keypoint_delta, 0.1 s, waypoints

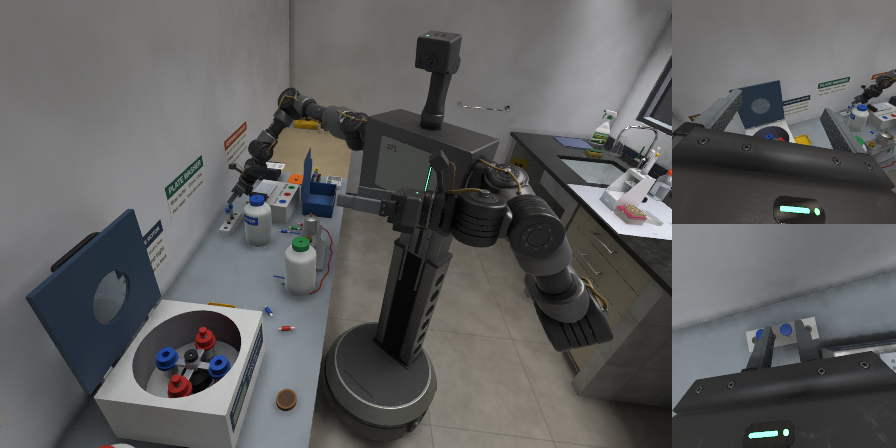R -416 800 1349, -58 81 8, 13 0 99, 30. L 55 297 537, -93 7 36, 36 32 87, 110. Base. Camera 940, 4 56 83, 100 -7 0

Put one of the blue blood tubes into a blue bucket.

R491534500499500502500500502 L500500500 B500500501
